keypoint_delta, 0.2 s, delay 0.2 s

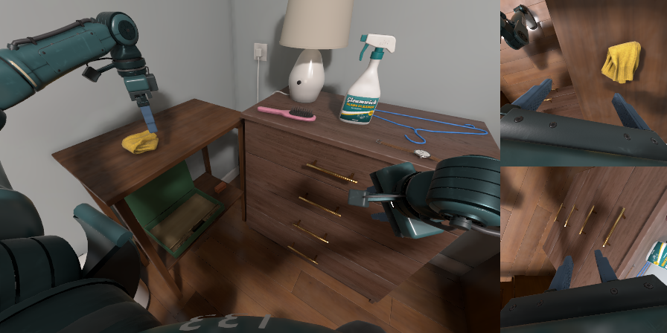R 261 318 269, 12 80 59, -23 -55 80, 40. L -286 242 513, 0 100 0, -48 0 88, 110. Base. Head 29 39. Camera 1174, 0 63 78, 100 0 0

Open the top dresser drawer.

R444566576538465546586426523 L437528546487498493513500510 B500500500
